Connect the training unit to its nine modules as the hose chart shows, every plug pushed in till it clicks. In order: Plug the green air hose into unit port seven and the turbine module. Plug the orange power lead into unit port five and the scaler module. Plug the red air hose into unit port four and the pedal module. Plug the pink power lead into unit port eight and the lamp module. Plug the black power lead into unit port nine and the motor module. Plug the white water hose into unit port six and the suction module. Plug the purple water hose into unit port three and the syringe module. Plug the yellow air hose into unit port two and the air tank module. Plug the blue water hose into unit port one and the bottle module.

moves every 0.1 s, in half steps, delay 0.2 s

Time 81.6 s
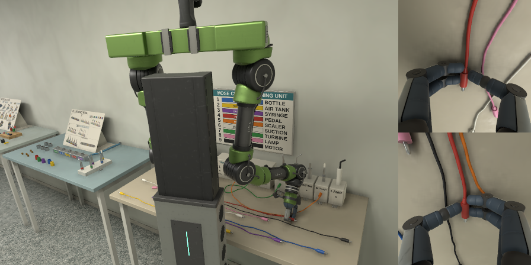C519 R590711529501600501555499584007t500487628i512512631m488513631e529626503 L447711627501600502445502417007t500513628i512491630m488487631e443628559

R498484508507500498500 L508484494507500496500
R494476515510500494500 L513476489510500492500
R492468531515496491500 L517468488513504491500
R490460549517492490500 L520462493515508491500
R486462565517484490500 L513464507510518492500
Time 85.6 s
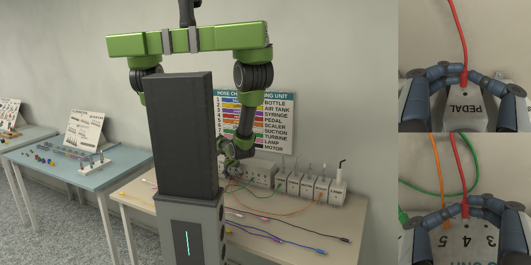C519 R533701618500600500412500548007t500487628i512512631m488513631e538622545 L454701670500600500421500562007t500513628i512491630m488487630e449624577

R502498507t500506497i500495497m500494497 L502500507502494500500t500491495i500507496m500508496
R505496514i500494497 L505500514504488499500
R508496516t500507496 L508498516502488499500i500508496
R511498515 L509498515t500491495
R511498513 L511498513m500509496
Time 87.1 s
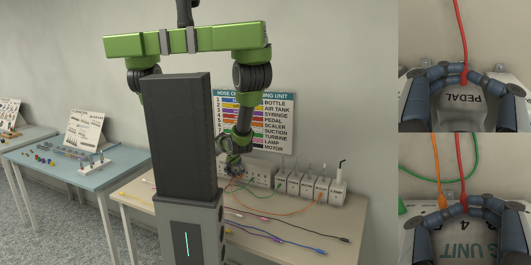C519 R537700624500600500412500547005t500489627i512512631m488511630e538619553 L457701676500600501417500557005t500512628i512491630m488487631e452619587

R493504488 L496500491
L496500491
R497502489
hold
hold
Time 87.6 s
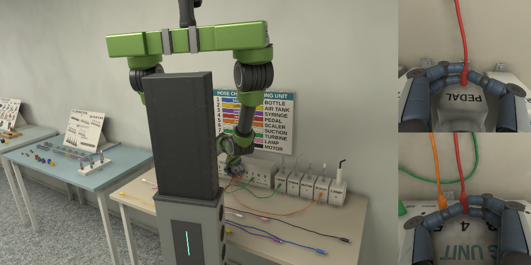C519 R536700624500600501412500548005t500489627i512512631m488511630e538620551 L457701676501600501418500557005t500512628i512491630m488488631e451621584

hold
R499500496t500504498i500496498m500496498
R500500498500500500500t500501500i500499500m500499500
R497502495500502500500t500498500i500502500m500502500
R496506491500504500500t500497500i500503500m500503500
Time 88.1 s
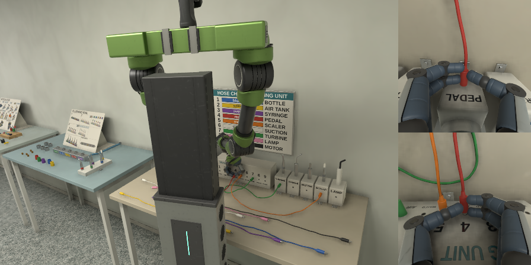C519 R536700624500600500412500548005t500489627i512512631m488511630e538620550 L457701675501600501418500557005t500512628i512491630m488488631e451621583

R493508488500504500500t500495500i500504500m500504500 Lt500493496i500506496m500507496
R495508486500504500500 Lt500496498i500504498m500505497
R496504491m500502500 Lt500498500i500502499m500503498
hold
hold
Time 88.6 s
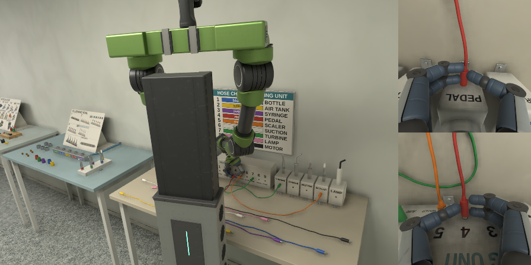C519 R535702622500600500414500551013t500485627i512516631m488515631e538620550 L457701675501600501418500557006t500512628i512491630m488487631e451621583

hold
Rt500499501
hold
hold
R501500496
R499500494
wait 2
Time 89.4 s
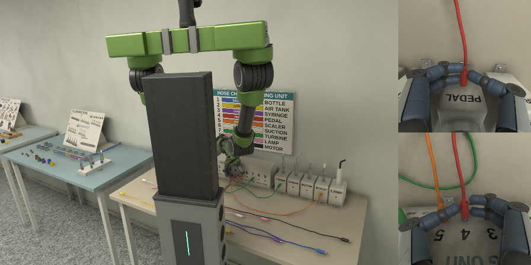C519 R535702622500600500414500551014t500484627i512516631m488516631e538620550 L457701675501600501418500557006t500512629i512491630m488487631e451621583

hold
Rt500501502i500495499m500496500
Rt500502502i500494499m500495500
Rt500503502m500495500
Rt500499501i500495500m500500499
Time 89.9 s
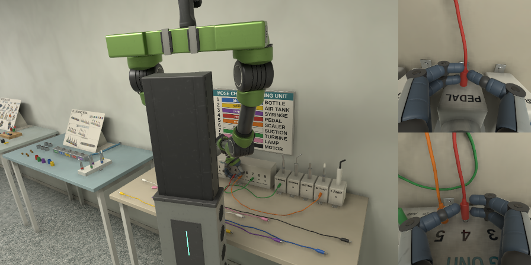C519 R535702622500600500414500551012t500485628i512514631m488514631e538621550 L457701675501600501418500557006t500512629i512491630m488487631e451621583

Ri500495500m500500499
Rt500502499i500499499m500497499
Rt500508496i500496497m500493497
Rt500513492i500492494m500490495
Rt500513491i500491494m500489494
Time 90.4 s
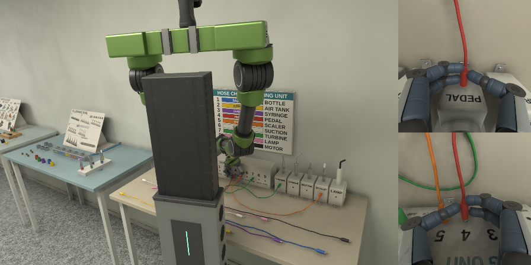C519 R535702622500600500414500551008t500486629i512510631m488513631e538621550 L457701675501600501418500557006t500512629i512491630m488487631e451621583

R500498498500498502500t500512493
R500496498500494500500
R500494498500494500500
R502496500
R503496503
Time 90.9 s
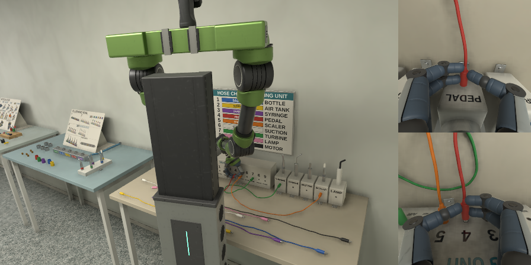C519 R535702622500600500413500550005t500488628i512509630m488512630e538621549 L457701675501600501418500557006t500512629i512491630m488487631e451621583

R504498507
R507496512
R512496517
R517496525
R520496530
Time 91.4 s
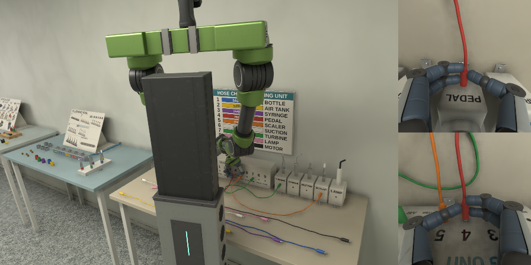C519 R535702622500600499412500548005t500488628i512509630m488512631e538620550 L457701675501600502418500557006t500512629i512491631m488487631e451621583

R518494529 Lt500497498i500504498m500504498
R516494527 Lt500496498m500505498
R512496519 Li500504498
R506496510 Lt500496498i500505498m500506498
R501498504 Lt500495497i500505497
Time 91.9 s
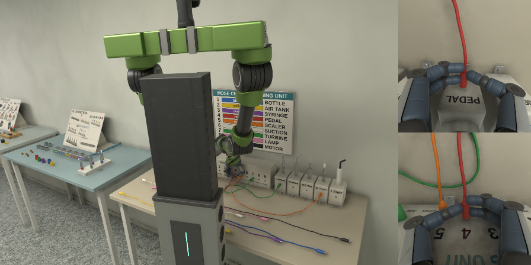C519 R536702622500600499412500548005t500489627i512510630m488513631e538620552 L456701674501600502418500557005t500511628i512491630m488488630e451621584

R498498500 Lm500506497
R498498500 Lt500494497i500506497m500507497
R500498500
hold
Lt500493496i500507496m500508497
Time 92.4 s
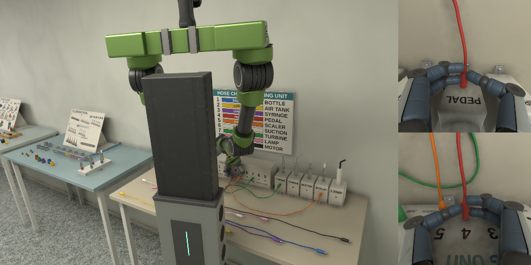C519 R536702622500600500412500548005t500489627i512510630m488513631e538620550 L456701674501600501418500557004t500511628i512492631m488488630e451621583

hold
hold
Rt500506496i500494497m500492496 Lt500492495i500508495m500509496
R500500498t500499499i500501499m500499498
R499500498500502500500t500494502i500506501m500504500
R499500498500504500500t500494502i500507501m500504500
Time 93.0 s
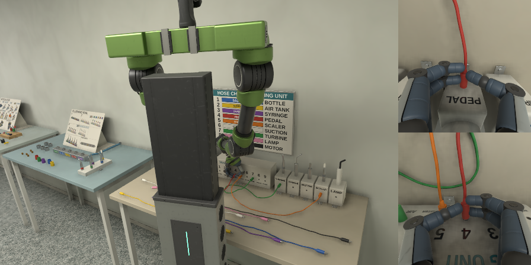C519 R535702622500600500412500548006t500488628i512510630m488513631e538620550 L456701674501600501418500557003t500510627i512492631m488488630e451621583

R499500498500506500500t500494502i500507501m500504500
Rt500496502i500503500m500502500
Rt500496502
Ri500499500
hold
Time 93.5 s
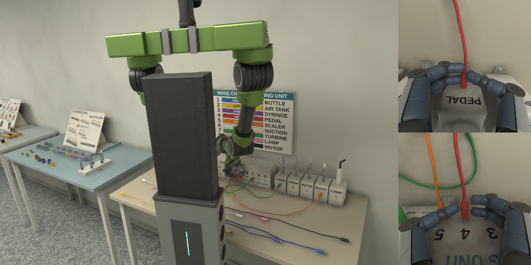C519 R535702622500600500414500551018t500482629i512518631m488517631e538620551 L456701674501600501418500557003t500510627i512492631m488488630e450621583

hold
R503502497t500498501
R505504497500502502500
hold
hold
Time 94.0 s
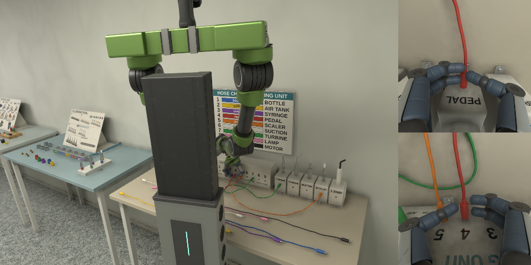C519 R535702622500600500414500551018t500482630i512517631m488517631e538620551 L456701674501600501418500557003t500510627i512492630m488488630e450621583

hold
R502502499502500500500t500504501i500495500m500495500
Rt500504500
R502502499t500505500i500495500m500495500
Rt500505500i500495500m500499500
Rt500499500i500495500
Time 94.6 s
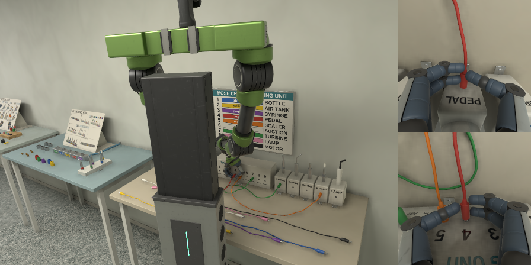C519 R535702622500600500414500552011t500486629i512513631m488514631e538620551 L456701674501600501418500557003t500510627i512492630m488488630e450621583

Rt500504497i500497497m500495497
Rt500510493i500492495m500490495
Rt500514491i500490494m500488494
R502498499500498502500
R500496498500494500500
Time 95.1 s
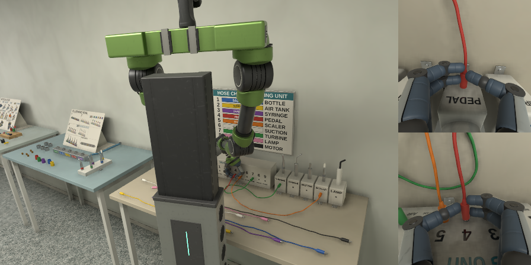C519 R535702622500600500414500551007t500487629i512511630m488513630e538620551 L456701674501600501418500557003t500510627i512492630m488488630e450621583

R500496498500494500500
R502496500
hold
R503498503
R506498508
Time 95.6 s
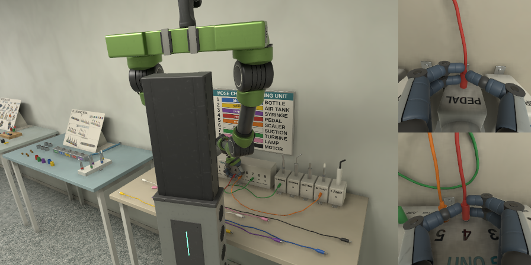C519 R535702622500600500413500549006t500488628i512511630m488513631e538620550 L456701674501600501418500557003t500510627i512492630m488488630e450621583

R510498511
R514498518
R518496527
R521496532502500500500
hold
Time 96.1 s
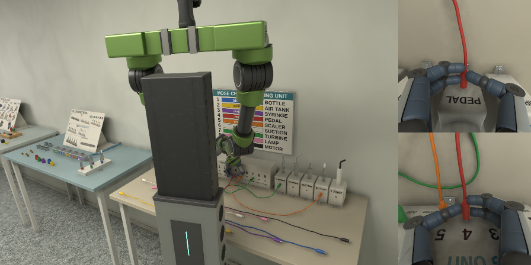C519 R536702622500600499413500549006t500489628i512511630m488513631e538620551 L456701674501600501418500557003t500510627i512492631m488488630e451621583

R512496517
R504496507
R500498498
R498498493
R496498491
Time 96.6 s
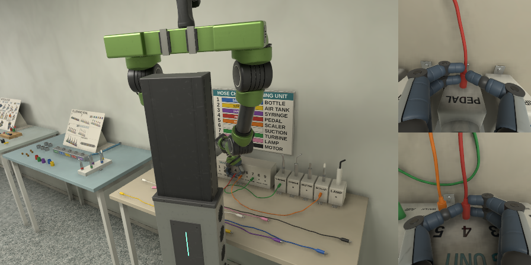C519 R536702623500600500412500548006t500489627i512512631m488513631e538619552 L456701674501600501418500557003t500510626i512492631m488488631e451621584

hold
R496500493
hold
hold
R499500494t500511494i500489494 Lt500493497
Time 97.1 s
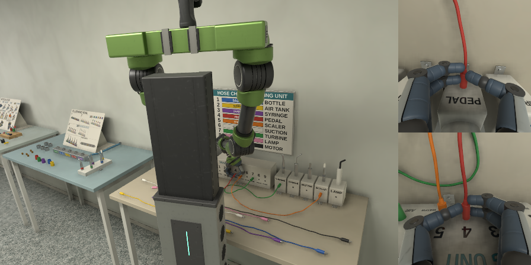C519 R536702623500600500413499549006t500489627i512512631m488513631e538620551 L456701674501600501418500557003t500510626i512492631m488488630e450621583

Rt500506496i500493496m500492495 L500496500t500497499i500503497m500505497
R495490488501500502500t500498500i500501498m500500498 L497488495t500504501i500496499m500498499
R489478479502500507500t500492502i500506500m500505499 L493478488t500510503i500490500m500494500
R485468468504504507500t500491502i500507500m500505499 L480472474500492500500t500510503i500490500m500494500
R485468459506508508500i500506501m500505500 L464470462500484500500
R490478456506514508500t500497501m500502500 L447476456500472500500
